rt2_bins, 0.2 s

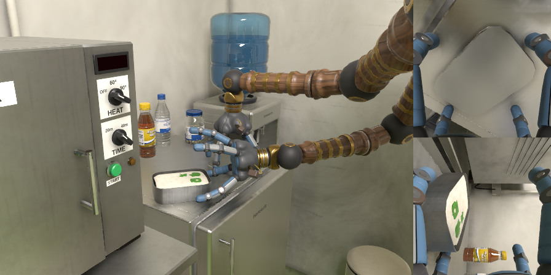R 652 74 944, 74 67 -3, 49 -51 71, 195, tips 0 -110 179, 110 0 179, 0 110 179, -109 0 179. L 680 -170 870, 0 0 -100, 0 100 0, 187, tips 0 103 179, 103 0 179, 0 -103 179, -103 0 179. Camera 62 854 1352, 55 -77 -32, -81 -58 0

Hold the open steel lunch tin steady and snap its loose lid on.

0 128 128 128 128 128 128 0 128 128 128 128 128 128 128 128 128 128 128 128 128 128 128 128 128 128 12 128 128 128 128 128 128 128 128 128 128 128 128
